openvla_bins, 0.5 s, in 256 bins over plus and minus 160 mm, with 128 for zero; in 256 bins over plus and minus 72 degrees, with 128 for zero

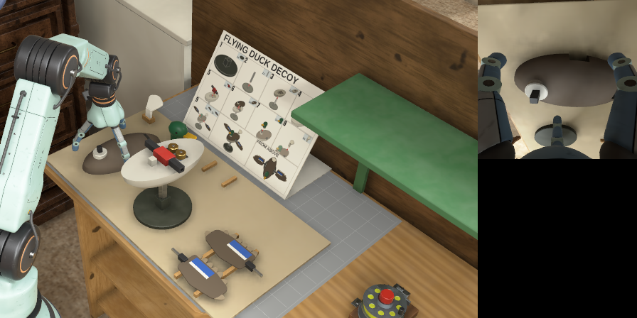R -354 -39 1847, -5 74 67, 98 -10 18, 142, tips 0 -88 143, 76 43 143, -76 44 144. Base. Camera 1268, 6 -75 -66

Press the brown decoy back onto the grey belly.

126 144 143 128 128 128 255 128 128 128 128 128 128 128 128 128 128 128 128
